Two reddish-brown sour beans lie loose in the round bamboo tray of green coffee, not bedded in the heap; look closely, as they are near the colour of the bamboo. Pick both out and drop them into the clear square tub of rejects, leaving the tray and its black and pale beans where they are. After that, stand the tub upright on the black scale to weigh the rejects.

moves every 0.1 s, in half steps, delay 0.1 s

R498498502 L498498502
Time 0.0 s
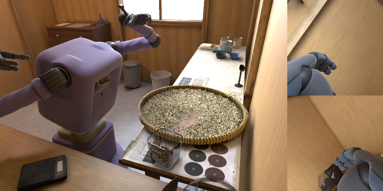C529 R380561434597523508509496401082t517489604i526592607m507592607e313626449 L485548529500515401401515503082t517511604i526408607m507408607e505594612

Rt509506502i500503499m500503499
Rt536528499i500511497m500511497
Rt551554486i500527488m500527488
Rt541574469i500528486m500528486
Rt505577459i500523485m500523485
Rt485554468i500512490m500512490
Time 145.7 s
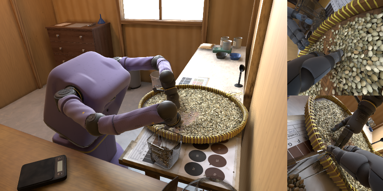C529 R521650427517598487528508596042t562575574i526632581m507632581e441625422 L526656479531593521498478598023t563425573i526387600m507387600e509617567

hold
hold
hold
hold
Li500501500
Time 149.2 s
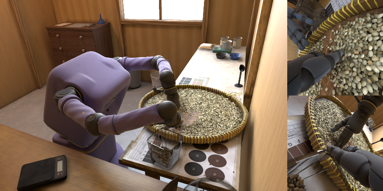C529 R521650427517598487528508596042t562575574i526632581m507632581e441625422 L526656479531593521498478598023t563425573i526387600m507387600e509617566

hold
hold
Li500500501
hold
hold
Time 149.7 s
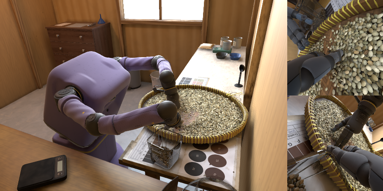C529 R521650427517598487528508596042t562575574i526632581m507632581e441625422 L526656479531593521498478598023t563425573i526387600m507387600e509617566

hold
hold
Li500500499
hold
hold
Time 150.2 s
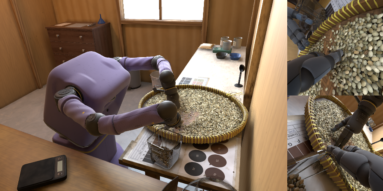C529 R521650427517598487528508596042t562575574i526632581m507632581e441625422 L526656479531593521498479598023t563425573i526387600m507387600e509617566

hold
hold
hold
hold
hold
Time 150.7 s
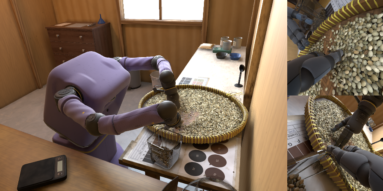C529 R521650427517598487528508596042t562575574i526632581m507632581e441625422 L526656479531593521498478598023t563425573i526387600m507387600e509617566

R499490508488498501500
R501486512478498500500 L498498504500498498500
R504484518470496499500
R504488522466494501500 L498496504502498500500
R505492529464494501500
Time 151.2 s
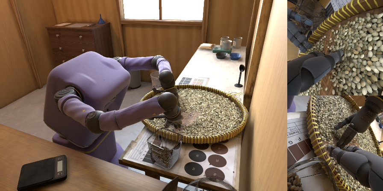C529 R522647429517594470526525593042t562575574i526632581m507632581e442623423 L526656479531593522496478598023t563425573i526386599m507386599e509617567

R505496529464494499500 L500496502502498500500i500500501
R505496529464494497500e507484511
R503498528464494499500 L500496502502498500500
R502500526466496499500
R500502524468498499500 L500498502502500500500i500501500
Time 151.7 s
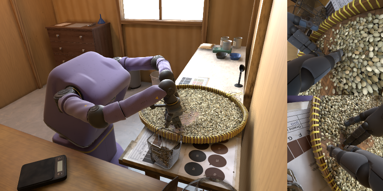C529 R524647435521578441522556580042t562575574i526632581m507632581e444619425 L526656479530592524495477597023t563425573i526386600m507386600e509617566

R498502518474498500500
R499504512482498500500
R499504508490500499500
R498504504
hold
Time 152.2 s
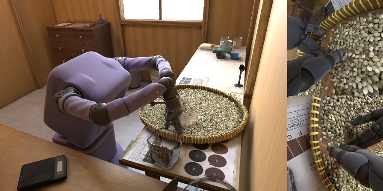C529 R524648438522565428522569569042t562575574i526632581m507632581e446617428 L526656479530592524495476597023t563425573i526386600m507386600e509617565

hold
hold
Li500501501
hold
hold
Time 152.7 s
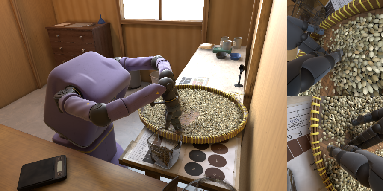C529 R524648438522566428522569569042t562575574i526632581m507632581e445618427 L526656479530592524495476597023t563425573i526386600m507386600e509617565

hold
hold
Li500502501
hold
hold
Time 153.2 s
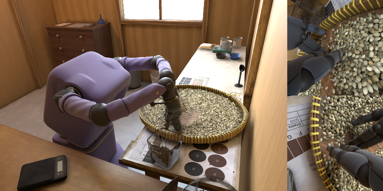C529 R524648438522566428522569569042t562575574i526632581m507632581e445618427 L526656479530592524495476597023t563425573i526387600m507387600e509617565

hold
hold
Ri500499500
hold
hold
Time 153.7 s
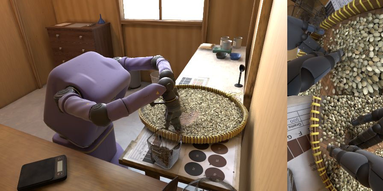C529 R524648438522566428522569569042t562575574i526632581m507632581e445618427 L526656479530592524495476597023t563425573i526387600m507387600e509617565

hold
hold
hold
hold
hold
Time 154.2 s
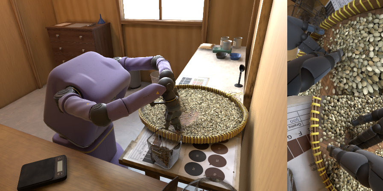C529 R524648438522566428522569569042t562575574i526632581m507632581e445618427 L526656479530592524495476597023t563425573i526387600m507387600e509617565

Ri500499501
hold
hold
hold
hold
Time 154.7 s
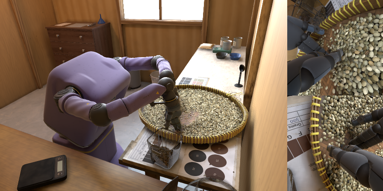C529 R524648438522566428522569569042t562575574i526632581m507632581e445618427 L526656479530592524495476597023t563425573i526387600m507387600e509617565

hold
hold
Li500501500
hold
hold
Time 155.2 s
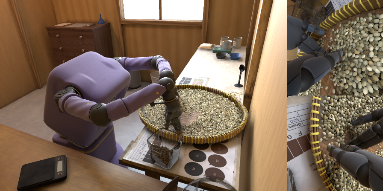C529 R524648438522566428522569569042t562575574i526632581m507632581e445618427 L526656479530592524495476597023t563425573i526387600m507387600e509617565

hold
hold
hold
Li500501501
hold
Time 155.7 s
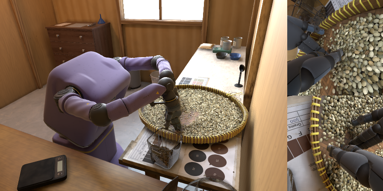C529 R524648438522566428522569569042t562575574i526632581m507632581e445618427 L526656479530592524495476597023t563425573i526387600m507387600e509617565

hold
hold
hold
hold
hold
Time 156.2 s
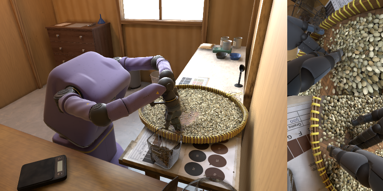C529 R524648438522566428522569569042t562575574i526632581m507632581e445618427 L526656479530592524495476597023t563425573i526387600m507387600e509617565

R498498504 L496498500
R497498506 L494498499
L496498498
R499498506
L498498500
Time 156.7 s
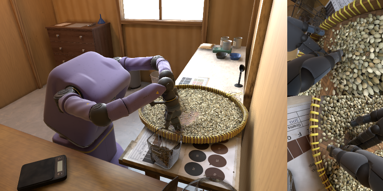C529 R524648439522566428522569569041t562575574i526632582m507632582e445618427 L526656479530592524495476597022t563425573i526387600m507387600e508617565

R498500504502500500500 L498500500498500500500
R498508496514500501500 L498506504484500499500
R499516488528500501500i500501499 L497516508470500499500i500500499
R499522486536500499500 L499520510464500501500i500499499e528534561
R497522486538500500500 L499520508464500501500i500499499e523536558
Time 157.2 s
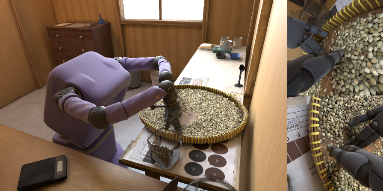C529 R524651437522576439521558579041t562575574i526632582m507632582e445620426 L526659479531595509495492600021t563425573i526388601m507388601e512620571

R497520488536500499500i500501499 L497520506464500501500e519542554
R497520490534500499500 L497518506464500503500
R499514492530500499500i500501498 L497512506470500501500i500498499
R498506496522500498500i500500499 L498502504478500500500i500499499
R496502498512500499500 L498498502488502501500
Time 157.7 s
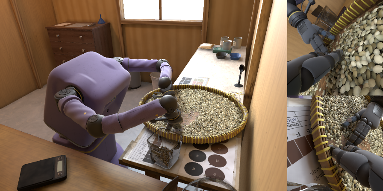C529 R524658435522591466521529593042t562575574i526632581m507632581e442628422 L526663479530593479495523597023t563425573i526387600m507387600e517630585

hold
hold
R498498500
hold
hold
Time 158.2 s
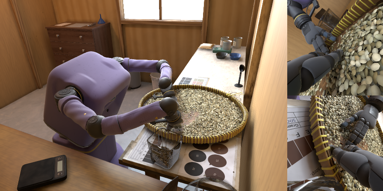C529 R524658435522593469522526594041t561576573i526632581m507632581e442629422 L526663479529593476495526596023t563425573i526387600m507387600e517632587

hold
hold
Rt500498501
hold
hold
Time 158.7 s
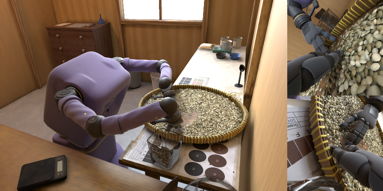C529 R524658435522593469522526594040t560577573i526632581m507632581e442629422 L526663479529593476495526596023t563425573i526387600m507387600e517632587

R496500500500500500500t503496501
R496500500
hold
hold
hold
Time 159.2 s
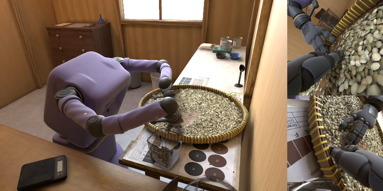C529 R524658435521593469522526594040t558576573i526632581m507632581e442628422 L526663479529593476495526596023t563425573i526387600m507387600e517632587

Rt505496502
hold
Rt506496502
hold
Rt505496501
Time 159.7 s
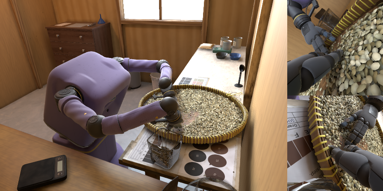C529 R524658435521593469522526594041t561575574i526632581m507632581e442628422 L526663479529593476495526596023t563425573i526387600m507387600e517632587

Rt505495501
hold
hold
hold
hold
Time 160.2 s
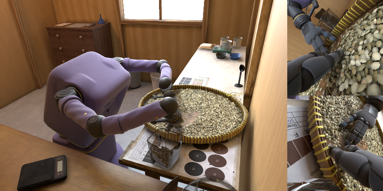C529 R524658435521593469522526594042t562574573i526632581m507632581e442628422 L526663479529593476495526596023t563425573i526387600m507387600e517632587

hold
hold
hold
hold
hold
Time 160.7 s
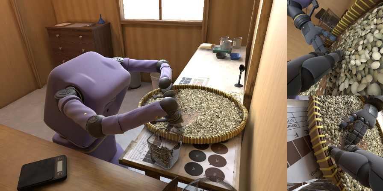C529 R524658435521593469522526594043t563574574i526632581m507632581e442628422 L526663479529593476495526596023t563425573i526387600m507387600e517632587

hold
hold
hold
Rt504497501
hold
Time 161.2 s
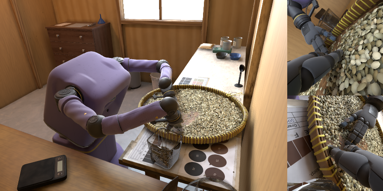C529 R524658435521593469522526594043t563574574i526632581m507632581e442628422 L526663479529593476495526596023t563425573i526387600m507387600e517632587

hold
hold
Rt502497501
hold
hold
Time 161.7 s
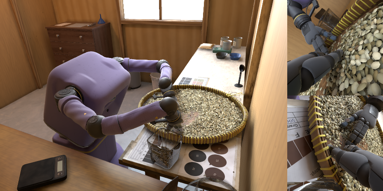C529 R524658435521593469522526594043t564574574i526632581m507632581e442628422 L526663479529593476495526596023t563425573i526387600m507387600e517632587

Rt502497501
hold
Rt502498502
hold
hold
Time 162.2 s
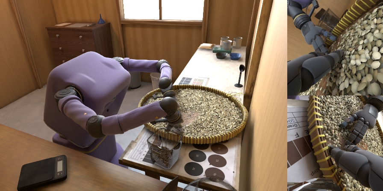C529 R524658435521593469522526594043t563574574i526632581m507632581e442628422 L526663479529593476495526596023t563425573i526387600m507387600e517632587

hold
hold
Rt501498501
hold
Rt501499501
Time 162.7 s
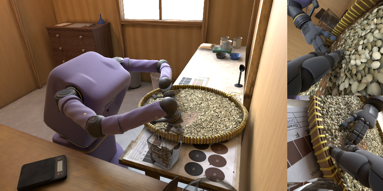C529 R524658435521593469522526594043t563574574i526632581m507632581e442628422 L526663479529593476495526596023t563425573i526387600m507387600e517632587

Rt501498501
hold
hold
Rt501498501
Rt502498501
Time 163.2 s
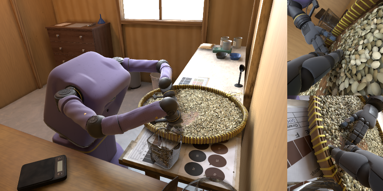C529 R524658435521593469522526594042t562575574i526632581m507632581e442628422 L526663479529593476495526596023t563425573i526387600m507387600e517632587

hold
hold
hold
hold
hold
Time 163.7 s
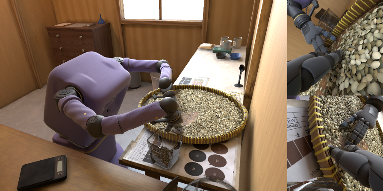C529 R524658435521593469522526594042t562574574i526632581m507632581e442628422 L526663479529593476495526596023t563425573i526387600m507387600e517632587

hold
hold
hold
hold
hold
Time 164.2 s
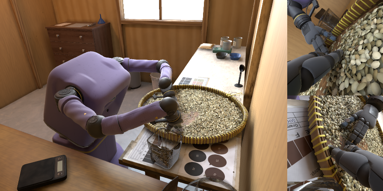C529 R524658435521593469522526594042t562574574i526632581m507632581e442628422 L526663479529593476495526596023t563425573i526387600m507387600e517632587

hold
hold
Rt502499500
hold
hold
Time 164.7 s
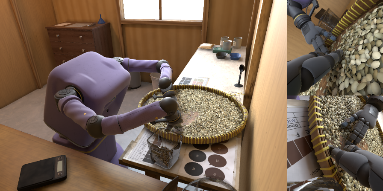C529 R524658435521593469522526594042t563574574i526632581m507632581e442628422 L526663479529593476495526596023t563425573i526387600m507387600e517632587

Rt501498501
Rt502498501
hold
Rt501498501
Rt500499500
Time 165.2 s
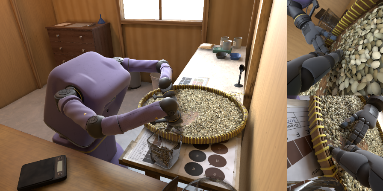C529 R524658435521593469522526594043t564573574i526632581m507632581e442629422 L526663479529593476495526596023t563425573i526387600m507387600e517632587

Rt501498500
Rt501498500
hold
Rt501499501
Rt503497501
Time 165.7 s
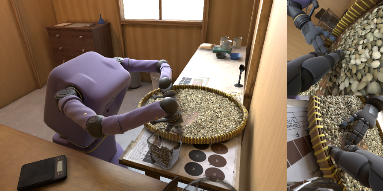C529 R524658435521593469522526594042t561575573i526632581m507632581e442628422 L526663479529593476495526596023t563425573i526387600m507387600e517632587

hold
Rt501499501
Rt503497501
hold
Rt502498501
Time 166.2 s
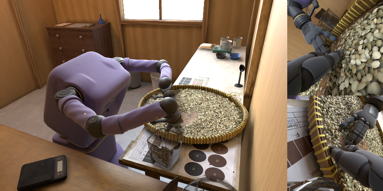C529 R524658435521593469522526594042t561575573i526632581m507632581e442628422 L526663479529593476495526596023t563425573i526387600m507387600e517632587

Rt501499501
hold
Rt502498501
hold
Rt503497501
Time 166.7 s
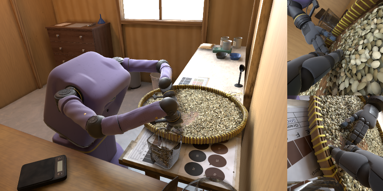C529 R524658435521593469522526594042t562575573i526632581m507632581e442629422 L526663479529593476495526596023t563425573i526387600m507387600e517632587

hold
hold
hold
hold
hold
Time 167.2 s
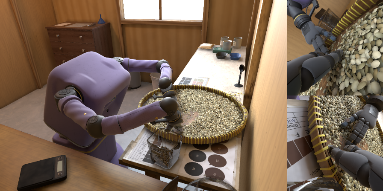C529 R524658435521593469522526594042t562574574i526632581m507632581e442629422 L526663479529593476495526596023t563425573i526387600m507387600e517632587

hold
hold
hold
hold
Rt503498501
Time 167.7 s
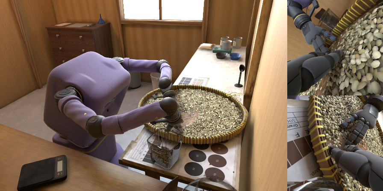C529 R524658435521593469522526594042t562574574i526632581m507632581e442629422 L526663479529593476495526596023t563425573i526387600m507387600e517632587

hold
hold
Rt502498501
hold
hold
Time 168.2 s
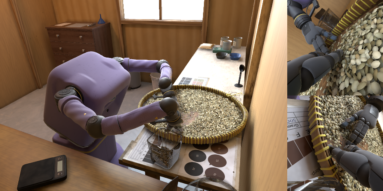C529 R524658435521593469522526594044t565573574i526632581m507632581e442629422 L526663479529593476495526596023t563425573i526387600m507387600e517632587

hold
hold
hold
hold
Rt501498501
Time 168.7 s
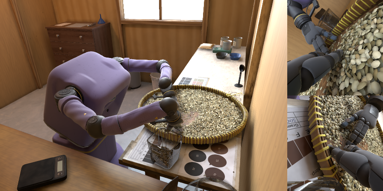C529 R524658435521593469522526594044t565573574i526632581m507632581e442629422 L526663479529593476495526596023t563425573i526387600m507387600e517632587

hold
Rt501498501
Rt499500500
hold
Rt499500500
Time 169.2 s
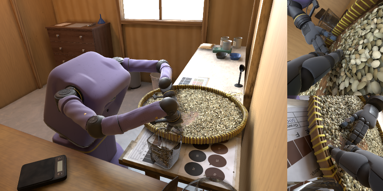C529 R524658435521593469522526594043t563574574i526632581m507632581e442629422 L526663479529593476495526596023t563425573i526387600m507387600e517632587

hold
hold
Rt501499500
hold
Rt501499500
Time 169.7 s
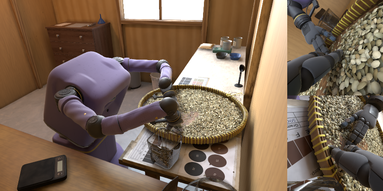C529 R524658435521593469522526594041t561575573i526632581m507632581e442629422 L526663479529593476495526596023t563425573i526387600m507387600e517632587

Rt502499501
hold
Rt502498501
hold
hold
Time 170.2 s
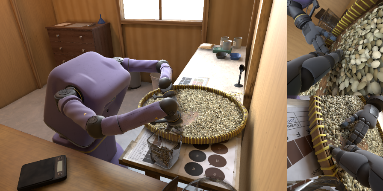C529 R524658435521593469522526594042t562575574i526632581m507632581e442629422 L526663479529593476495526596023t563425573i526387600m507387600e517632587

hold
Rt502498501
hold
Rt503498501
hold
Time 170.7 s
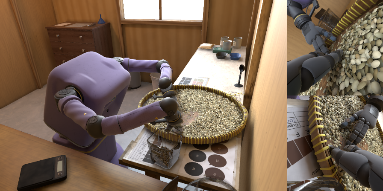C529 R524658435521593469522526594042t562574574i526632581m507632581e442629422 L526663479529593476495526596023t563425573i526387600m507387600e517632587

hold
R498496502t502499500
L498498502
hold
Rt498502499
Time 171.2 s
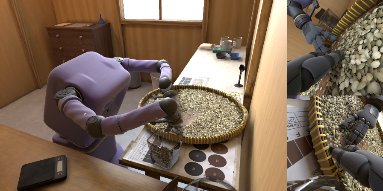C529 R524658434522593469522526594044t565573574i526632581m507632581e441629422 L526663479529593476495526596023t563425573i526387600m507387600e517632587

Rt498501499
hold
hold
hold
Rt501500500
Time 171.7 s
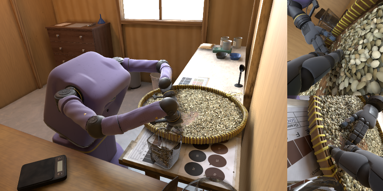C529 R524658435522593469522526594041t561575573i526632581m507632581e442629422 L526663479529593476495526596023t563425573i526387600m507387600e517632587

Rt502499501
hold
Rt501499501
hold
Rt499500500
